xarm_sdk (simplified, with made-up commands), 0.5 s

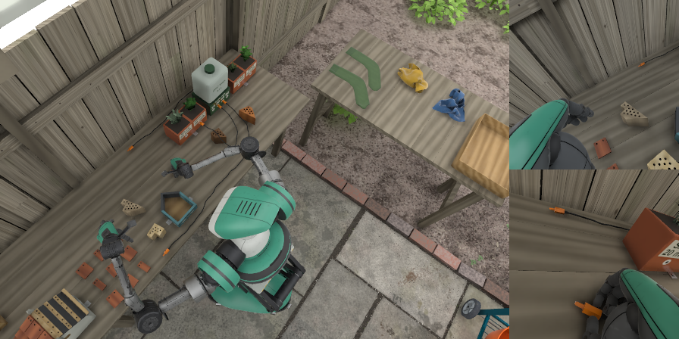R 642 -65 -4, 12 21 -97, 86 -51 -1, 5, tips 17 32 106, 18 59 108, 6 43 74, -10 40 66, -22 39 60. L 490 336 307, -1 -23 -97, -100 1 1, 96, tips 15 12 123, 21 -106 124, 4 -106 125, -13 -107 122, -28 -104 102. Base. Camera -62 334 1678, 20 -37 -91, -78 -62 8
right.set_servo_cartesian([642.2, -64.7, -4.0, -179.6, -13.8, 59.0])
right.set_gripper_position(40)
right.move_thumb(17.2, 31.8, 106.3)
right.move_index(18.1, 59.4, 108.0)
right.move_middle(6.1, 43.2, 74.4)
right.move_ring(-10.1, 40.3, 66.1)
right.move_little(-21.5, 39.2, 59.5)
left.set_servo_cartesian([489.9, 336.3, 306.7, 179.4, -13.3, -90.2])
left.set_gripper_position(850)
left.move_thumb(15.1, 12.0, 123.1)
left.move_index(21.1, -105.7, 124.2)
left.move_middle(4.0, -106.2, 125.3)
left.move_ring(-12.5, -106.9, 121.5)
left.move_little(-28.1, -104.4, 102.2)
base.move(0.0, 0.0, 0.0)

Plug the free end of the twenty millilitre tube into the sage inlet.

right.set_servo_cartesian([642.2, -66.1, 1.9, -179.6, -13.8, 59.0])
right.set_gripper_position(0)
right.move_thumb(21.6, 60.0, 86.7)
right.move_index(24.9, 34.0, 87.8)
right.move_middle(6.1, 43.2, 71.4)
right.move_ring(-10.1, 40.3, 63.1)
right.move_little(-20.5, 39.2, 56.5)
left.set_servo_cartesian([490.0, 336.3, 306.6, 179.4, -13.3, -90.2])
base.move(0.1, 0.1, 0.0)
